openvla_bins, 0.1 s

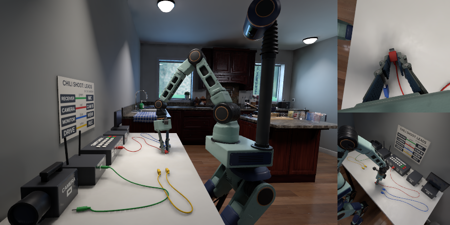R -22 228 1036, 11 99 -8, -83 4 -56, 22. Base. Camera 352, 2 -100 -10

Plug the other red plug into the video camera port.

128 128 128 128 128 128 40 128 128 128
